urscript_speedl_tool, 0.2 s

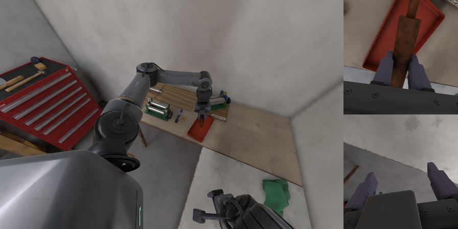R 154 511 -28, 0 100 0, 15 0 -99, 94. L 211 640 471, 16 98 -10, 96 -18 -20, 29. Base. Head 82 52. Camera 754, 0 79 61, 100 0 0

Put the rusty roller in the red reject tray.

speedl(in_tool([0.000, 0.000, 0.000, 0.00, 0.00, 0.00]), a=5) # right
rq_move(0) # right
speedl(in_tool([0.003, 0.020, 0.129, 0.00, -0.02, 0.72]), a=5) # left
rq_move(255) # left
set_base([0.000, 0.000, 0.00])
set_head([0.00, 0.00])
